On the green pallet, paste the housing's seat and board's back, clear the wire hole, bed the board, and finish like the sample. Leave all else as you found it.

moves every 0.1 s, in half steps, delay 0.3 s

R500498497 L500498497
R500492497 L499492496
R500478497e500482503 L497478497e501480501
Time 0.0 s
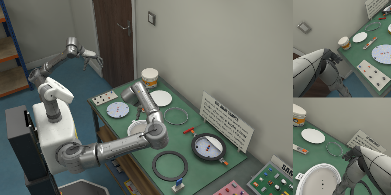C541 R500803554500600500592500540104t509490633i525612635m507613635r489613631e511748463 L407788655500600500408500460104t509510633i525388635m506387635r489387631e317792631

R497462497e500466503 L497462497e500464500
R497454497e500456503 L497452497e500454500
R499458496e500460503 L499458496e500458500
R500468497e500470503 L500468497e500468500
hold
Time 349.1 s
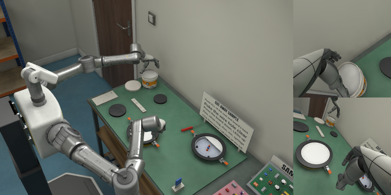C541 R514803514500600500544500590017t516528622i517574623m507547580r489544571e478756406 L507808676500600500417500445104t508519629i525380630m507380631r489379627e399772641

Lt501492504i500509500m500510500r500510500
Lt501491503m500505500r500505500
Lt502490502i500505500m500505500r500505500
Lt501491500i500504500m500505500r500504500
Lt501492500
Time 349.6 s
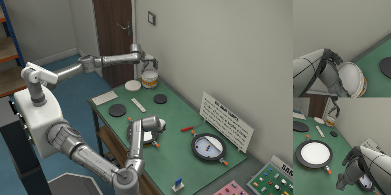C541 R514803514500600500544500590017t516528622i517574623m507547580r489544571e478756406 L507808676500600500417500445098t509512632i525398635m506397635r489397631e399772641

hold
Lt501495500i500501500
Lt500495500i500504500m500501500
Lt500498500i501500500m500499500
L497504500i500499500m500499500
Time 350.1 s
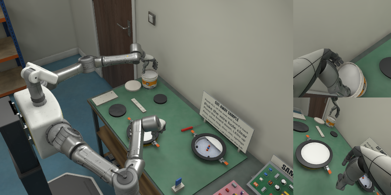C541 R514803514500600500544500590017t516528622i517574623m507547580r489544571e478756406 L507808676500600500417500445078t511498634i525403635m506404635r489402631e399772641

L497512500
L496520499
L496522499
L496520499
L493518499
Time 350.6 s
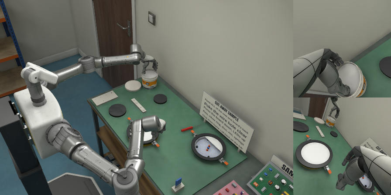C541 R514803514500600500544500590017t516528622i517574623m507547580r489544571e478756406 L507810676500600500417500445075t511495634i525404635m506403635r489402631e399773641

L491518497
L491522497
L491528497
L493534499
L496534501
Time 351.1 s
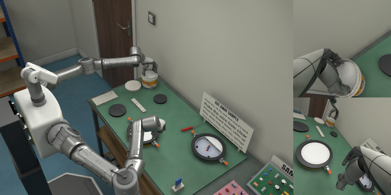C541 R514803514500600501544499590017t516528622i517574623m507547580r489544571e478756406 L506814676500600500417500445074t511493634i525404635m506403635r489402631e398775641

Lt500500501
L497526506t500498501
L499516507
L500502506t501496501
L500488506
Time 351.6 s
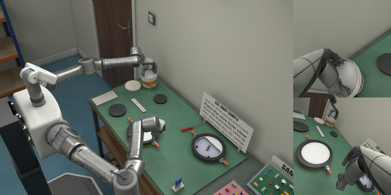C541 R514803514500600501544499590017t516528622i517574623m507547580r489544571e478756406 L506815675498600499417498445078t511498633i525404635m506403635r489402631e400775640

L500468503t500498500
L499444501t500499500e503472503
L497444497e504468501
L496458499t500501499
L496478501
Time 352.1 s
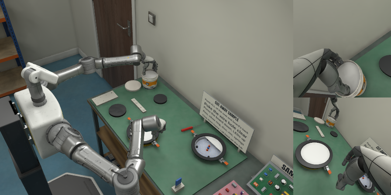C541 R514804515500600500544500590017t516528622i517574623m507547580r489544571e478756406 L507811676500600500417499444074t511493634i525404635m506403635r489403631e400774641

Lt500501500
L497498500
hold
hold
hold
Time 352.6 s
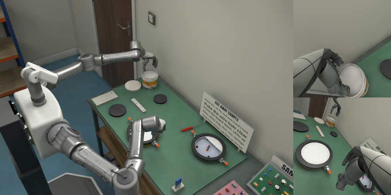C541 R514803514500600500544500590017t516528622i517574623m507547580r489544571e478756406 L507804676500600500417500445075t511494634i525404635m506403635r489403631e399769642

L499508499
L500518500
L501524499
L501520499
L499512499500498500500
hold
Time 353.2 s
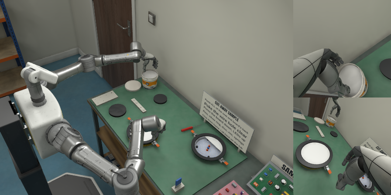C541 R514803514500600500544500590017t516528622i517574623m507547580r489544571e478756406 L507806676500600500417500445075t511495634i525404635m506403635r489403631e400770641

L494508500
L496516501
L497522500
L496522499
L494520497
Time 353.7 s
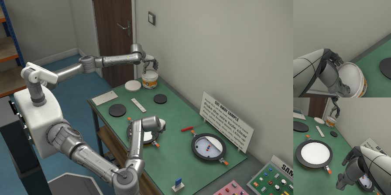C541 R514803514500600500544500590017t516528622i517574623m507547580r489544571e478756406 L508810676500600500417500444075t511495634i525404635m506403635r489403631e400772641

L494516497
L491518497
L491520497
L491518497
L493514496t499504499
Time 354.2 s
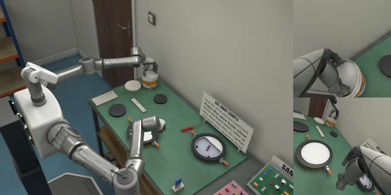C541 R514803514500600500544500590017t516528622i517574623m507547580r489544571e478756406 L507815676500600500417500444074t511494634i525404635m506403635r489403631e400775640

Lt499506499
Lm500501501
L499500499t499509500m500502501
L500490500t498510500
L501476501t498510499
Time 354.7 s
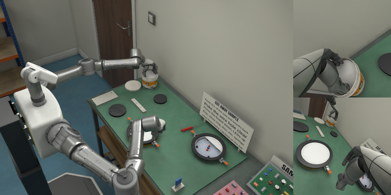C541 R514803514500600500544500590017t516528622i517574623m507547580r489544571e478756406 L507818675501600501417501444070t512489634i525404635m506402635r489403631e398777641

L501462501t499509499
L499446499t499508499
L496442501t500499500
L496452501t501495501
L497468500
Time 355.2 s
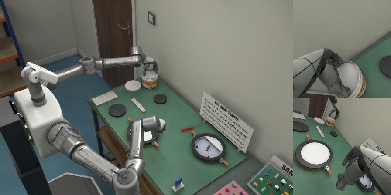C541 R514803514500600500544500590017t516528622i517574623m507547580r489544571e478756406 L508813676500600500417500444079t510499633i525404635m506404636r489403631e400774640

L497482500
hold
Lt500499500
hold
hold
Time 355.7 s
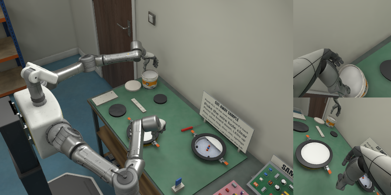C541 R514804514500600500544500590017t516528622i517574623m507547580r489544571e478756406 L508803676500600500417500444075t511495634i525404635m506404636r489403631e401769640

hold
L496508499
L496518499
L497522500e504506496
L497520500
L494512500
L494504500
L496506501
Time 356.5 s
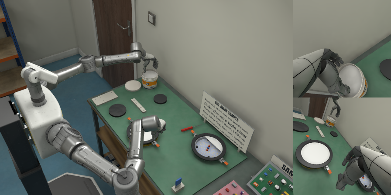C541 R514804514500600500544500590017t516528622i517574623m507547580r489544571e478756406 L508807676500600500417500444074t511495634i525404635m506404636r489403631e401771640

L497514500
L497522500
L496522499
L494520497
L494516497
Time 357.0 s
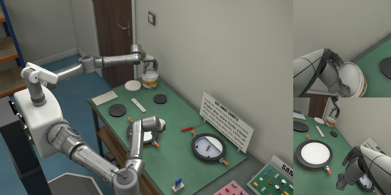C541 R514803514500600500544500590017t516528622i517574623m507547580r489544571e478756406 L508810676500600500417500444074t511495634i525404635m506404636r489403631e400772641

L491518497
L491520497
L491520497
L493514496t499504499
L493510496t499505499m500499500
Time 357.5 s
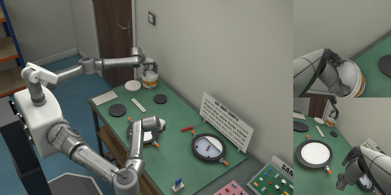C541 R514803514500600500544500590017t516528622i517574623m507547580r489544571e478756406 L507816676500600500417500444073t511493634i525404635m506404636r489403631e399775641

Lt499507499
L497500500t499509499
L500490500t498510499
L501476501t498511500m501500501
L501462501
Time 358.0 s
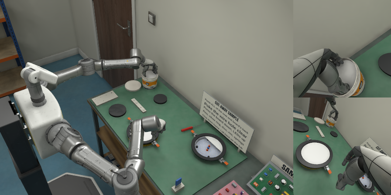C541 R514803514500600500544500590017t516528622i517574623m507547580r489544571e478756406 L507818675501600501417501444069t512489634i525404635m506403635r489403631e398777641

L497448500t499508499
L497442500t500501500
L497450500t501496500
L497468500t501494500
L496482501t501496500
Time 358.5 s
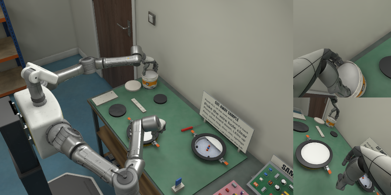C541 R514803514500600500544500590017t516528622i517574623m507547580r489544571e478756406 L507811676500600500417500444080t510500634i525404635m507403636r489403631e400773641

hold
hold
hold
hold
hold
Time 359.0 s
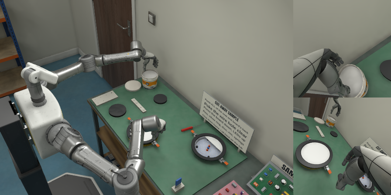C541 R514803514500600500544500590017t516528622i517574623m507547580r489544571e478756406 L508803676500600500417500444075t511495633i525404635m507403636r489403631e401769641

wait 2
L494508500
L496518499
L497524500
L497520500500502500500
L496512499
L496504499e503496497
L496508499
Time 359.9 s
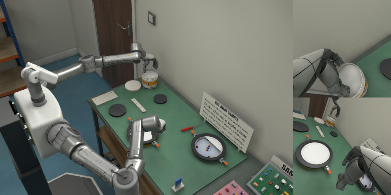C541 R514803514500600500544500590017t516528622i517574623m507547580r489544571e478756406 L508807676500600500417500444075t511495633i525404635m507403636r489403631e401771640

L496514501
L496520501
L497522500
L494520497
L493516496
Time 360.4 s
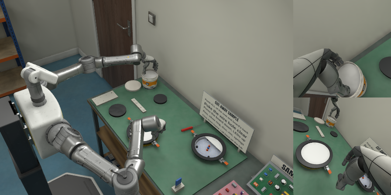C541 R514803514500600500544500590017t516528622i517574623m507547580r489544571e478756406 L507811676500600500417500445075t511495633i525404635m507403636r489403631e400772641

L491516497
L491520497
L491520497
L493516496t499505500
L493512496t499507500m499500500
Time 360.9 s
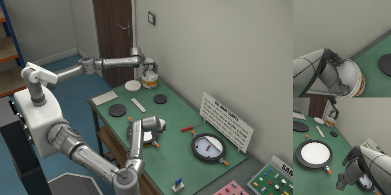C541 R514803514500600500544500590017t516528622i517574623m507547580r489544571e478756406 L507816676500600500417500445072t512491634i525404635m507403636r489403631e399775641

L494510497t499509500
L497502497t498511500m500502500
L499492499t498512499
L500478500t498513499m501502500
L500462500t498513499
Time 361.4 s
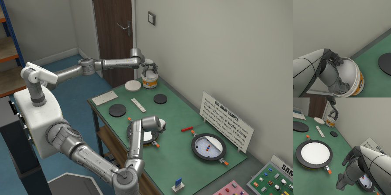C541 R514803514500600500544500590017t516528622i517574623m507547580r489544571e478756406 L507817676500600501417501445069t512488634i525404635m506402635r489403631e398777641

L499448499t498512499
L496442499t499505499
L497450500t501495500
L499468501t501493500m500499500
L497484500
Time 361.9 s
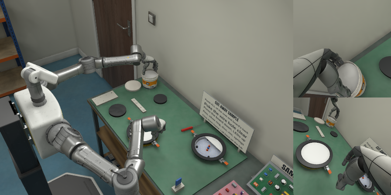C541 R514803514500600500544499590017t516528622i517574623m507547580r489544571e478756406 L507809676500600500417500445082t510502633i525404635m507404635r489403631e400773641

hold
hold
L496498501
L494498500499498499500i500499500r500499500
L486496500499494499500t499504500i500496500m500496500r500496500
L473496499500488500500t499507500i500492500m500492500r500493500
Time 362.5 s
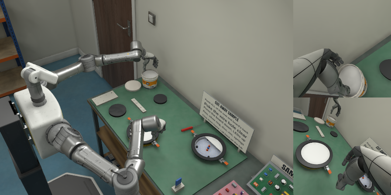C541 R514803514500600500544500590017t516528622i517574623m507547580r489544571e478756406 L507804676500600500417500445075t511495633i525404635m507403635r489403631e401769641

L455494498500476500500t498510500i500490500m500490500r500490500e469506523
L436496496500466500500t498510500i500491500m500490500r500490500
L422498497500458500500t499510498i500490498m500490499r500490499
L418502495499456501500t499510496i500490496m500489497r500490497
L419522494499456501500t499510495i500490495m500489495r500489495
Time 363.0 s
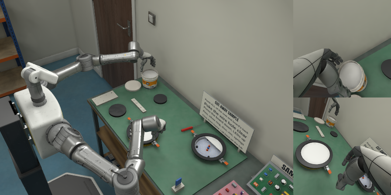C541 R514803514500600501544500590017t516528622i517574623m507547580r489544571e478756406 L501803676501600500425501434095t510504634i525393635m507394635r489393631e396770644

L426548495499460501500t499511495i500489494m500489494r500489494
L441570498499468501500t499512495i500489493m500490493r500491493
L456574499499478501500t499512495i500489492m500490492r500491493
L472560497499486501500t499508496i500493494r500492494
L483538497499490501500e494516497
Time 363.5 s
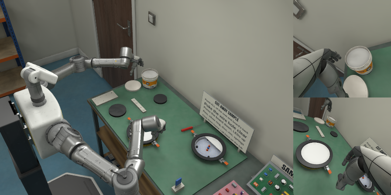C541 R514803514500600500544500590017t516528622i517574623m507547580r489544571e478756406 L481809674501600501455501411104t508521628i525377629m507376629r489376625e382778651

L490516499t500501498
L494504500
hold
hold
L497510500
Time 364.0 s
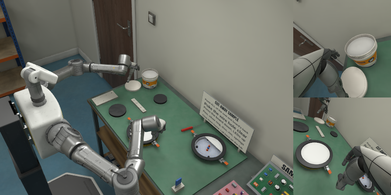C541 R514803514500600500544500590017t516528622i517574623m507547580r489544571e478756406 L476821674501600500464500407104t506531622i525368621m507368622r489367618e377785651

L497526500
L499550499
L499566499
L497568500
L497562500
L499546499
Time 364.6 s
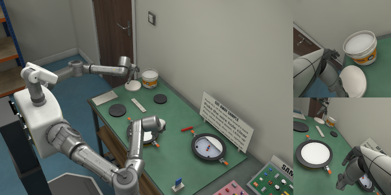C541 R514803514500600500544500590017t516528622i517574623m507547580r489544571e478756406 L476827674500600500464500407104t506531622i525368621m507368622r489367618e377788651

L497536500
L497524500e504506496
L497518500
L497510500
L497504500500500500500
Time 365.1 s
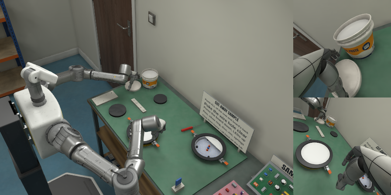C541 R514803514500600500544500590017t516528622i517574623m507547580r489544571e478756406 L476842674500600500464500407104t506531622i525368621m507368622r489367618e376796648

hold
Lt500499502i500502501m499501501r500503502
Lt501494504i500505504m499505504r500506505
Lt501491504i500508506m500508506r500509507
Lt501489505i500510508m500510508r500510507
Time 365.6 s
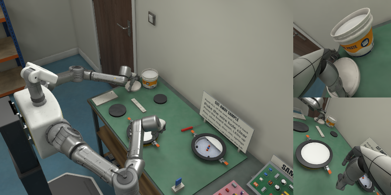C541 R514803514500600500544500590017t516528622i517574623m507547580r489544571e478756406 L476845674500600500464500407104t506531622i525368621m507368622r489367618e376796648

Lt501492503i500511507m500511507r500511507
Lt500499502i500509506r500505503
Lt498505497i500501499m500502499
Lt498502499
L497500497t499497501i500506501m500505501r500502501
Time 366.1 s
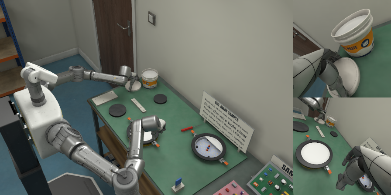C541 R514803514500600500544500590017t516528622i517574623m507547580r489544571e478756406 L476844674500600500464500407104t508520629i525379631m506377631r489381628e376796648

L494484497t499491503i500507503m500506503r500504502
L490466499t499491503m500507503r500504502
L487444499t499490503
L486426500t499489504i499505502
L490412499t499488504i499506502r500502501
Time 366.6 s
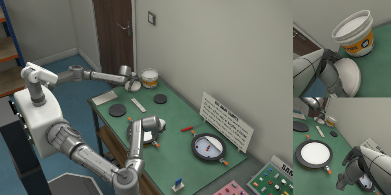C541 R514804515500600500544500590017t516528622i517574623m507547580r489544571e478756406 L476843674500600500464500407104t507522628i525383632m506381632r489384630e376796648

L493406499t499487504i499507502m500504501r500503501e509452514
L497406500t499486504m500505501e511450511
L499408501t500479504i499513505m500511503r500504501e514452508
L497426500t500478504i499514505
L497452500t499480504i499516505m500512503
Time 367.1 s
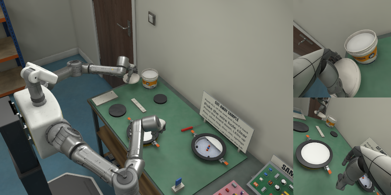C541 R514803514500600500544500590017t516528622i517574623m507547580r489544571e478756406 L474822674501600500464500407104t507521628i525383632m506381632r489384630e375788652

L497476500t499482504r501506501
Lt499482504
L497498500t499481504
Lt499481504r500505501
L500498500t499480504i499515505
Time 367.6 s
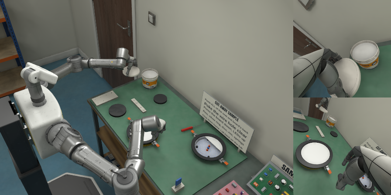C541 R514803514500600500544500590017t516528622i517574623m507547580r489544571e478756406 L474808674500600500464500407104t508519629i525382633m506380633r489384630e377779653

L511498503t499480504
L527498504500502500500t499481504
L551498508497504500500t498481504i499515504
L568496511496506499500t498480504
L578496512497506497500t498480504i499514504r501505501
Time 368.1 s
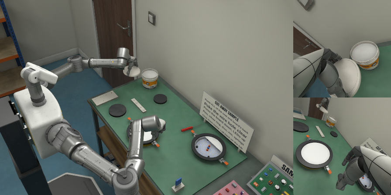C541 R514803514500600500544500590017t516528622i517574623m507547580r489544571e478756406 L476808674500600500464500407104t508519629i525382633m506380633r488384630e378779653

L581496512497506497500t498480504
L582496513497506497500t498480504m500511502
L579496513499506496500t498480504
L568502511499504496500t498480504
L551510508500504497500t498480504
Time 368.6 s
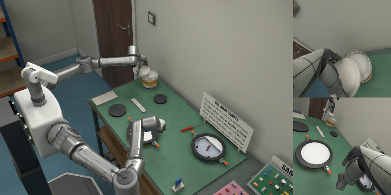C541 R514803515500600500544500590017t516528622i517574623m507547580r489544571e478756406 L495808677500600495459496409104t508519629i525382633m507380633r489384630e395775644

L527518504t498480504r500506502
L506520503t498480504
L494516503t498480504
Lt498480504r501507502
Lt498480504
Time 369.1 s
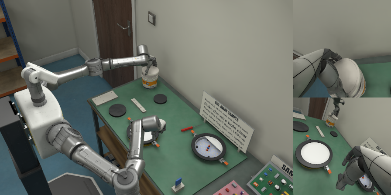C541 R514804514500600500544500590017t516528622i517574623m507547580r489544571e478756406 L509811679501600494456495410104t508519629i525382633m507380633r489384630e413769629

Lt498480504r501508502
Lt498480504
Lt498480504i499514504
Lt498480504
Lt498480504
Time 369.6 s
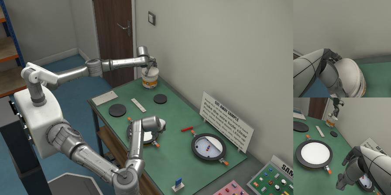C541 R514803514500600500544500590017t516528622i517574623m507547580r489544571e478756406 L509812679501600494456495410104t508519629i525382633m507380633r489384630e413770629

L494496497t498480504i498513504
Lt498479504
Lt498479504
L494498500t498480504
L494502500t498473504i499517505m500513502r501510502
L494506500t498471505i499518505
L494510497t498471504
L493512496t498471504
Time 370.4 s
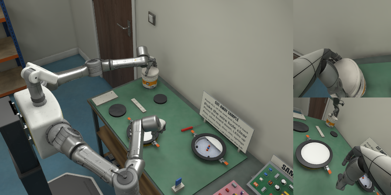C541 R514803514500600500544500590017t516528622i517574623m507547580r489544571e478756406 L509812679501600494456495410104t508519629i525382633m507380633r489384630e412770629

L493510493t498471504
L491506492t498471504r501511503
L491502492501500499500t498471504
L491504494504500496500t498472504e489510511
L493508496507500496500t498472504r501513503e487512510
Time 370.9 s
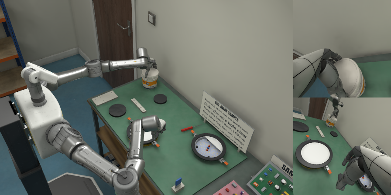C541 R514803514500600500544500590017t516528622i517574623m507547580r489544571e478756406 L509815679501600494456495410104t508518629i526382633m507380633r489384630e411772630

L494510497508500497500t498472504e493510504
L497510497507500496500t498472504e496512501
L496514496t498472504
L494520494t498472504i498519505
L494528494t497472504r501514503
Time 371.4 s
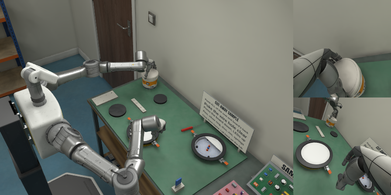C541 R514803515500600500544500590017t516528622i517574623m507547580r489544571e478756406 L508817678504600500456502410104t508517629i526381632m507379633r489383630e407775634

L494534494t497472504
L494538494t500473504i499523506m499517503r500508502
L494538494t500473504
L494538494t500473504r500508502
Lt500474504
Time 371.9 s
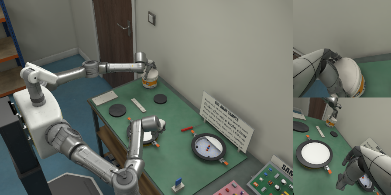C541 R514803514500600501544499590017t516528622i517574623m507547580r489544571e478756406 L508818677506600502456504410104t508516630i526380632m507378632r489382630e406777634

Lt500474504
Lt500474504i498524507r500508502
Lt500474504
Lt500474504
L497528497t499474504r500508502
L499518499t499474504
L499508501t500474504r500507502
L500498503t500474504
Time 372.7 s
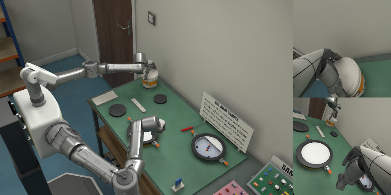C541 R514803514500600501544499590017t516528622i517574623m507547580r489544571e478756406 L508818677506600503456505410104t508515630i526379631m507377632r488381629e406777634

L500494503t500486503i499511504m500508502r500503501
Lt500499500i500499499m500499499r500499500
Lt500499500i500498499m500498499r500498499
Lt500500499
Li500499499m500499499r500499499
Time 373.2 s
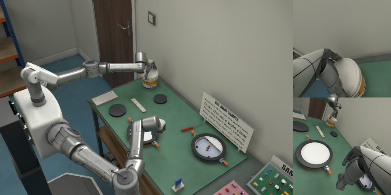C541 R514804514500600500544500590017t516528622i517574623m507547580r489544571e478756406 L508818678505600502456504410104t508517629i525381632m506379633r488382630e407776634

Lt500500499i500499499m500499499r500498499
L496496501t499504499i500495497m500495497r500495496
Lt499509497i500492493m500494494r501492494
Lt499513493i500492493m500493493r501492493
Lt499509492i500493493m500494493r500491493
